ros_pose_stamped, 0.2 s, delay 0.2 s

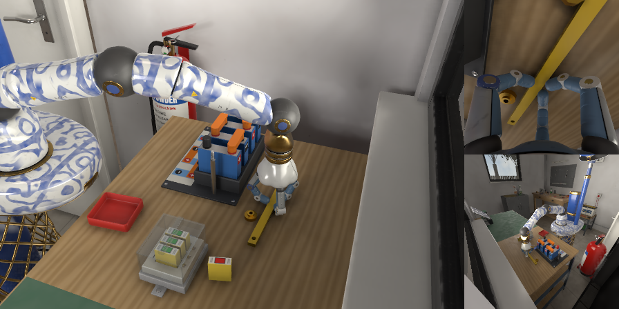R 687 111 3, 1 1 -100, 100 -8 1, 17, tips 0 -21 131, 11 9 130, -11 9 129. Base. Camera 825 -585 692, -26 75 -61, 94 33 0
pose: {position: {x: 0.6868, y: 0.1108, z: 0.0029}, orientation: {x: -0.734, y: -0.680, z: -0.006, w: 0.002}}
gripper: {position: 0.0171}
thumb: {thumb_x: 0.0000, thumb_y: -0.0209, thumb_z: 0.1315}
index: {index_x: 0.0113, index_y: 0.0091, index_z: 0.1297}
middle: {middle_x: -0.0110, middle_y: 0.0091, middle_z: 0.1292}
base: {forward: 0.0000, left: 0.0000, turn_left: 0.000}

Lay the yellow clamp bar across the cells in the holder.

pose: {position: {x: 0.6857, y: 0.1114, z: 0.0207}, orientation: {x: -0.734, y: -0.680, z: -0.006, w: 0.002}}
gripper: {position: 0.0021}
thumb: {thumb_x: 0.0000, thumb_y: -0.0139, thumb_z: 0.1284}
index: {index_x: 0.0085, index_y: 0.0044, index_z: 0.1271}
middle: {middle_x: -0.0098, middle_y: 0.0043, middle_z: 0.1279}
base: {forward: 0.0000, left: 0.0001, turn_left: 0.000}
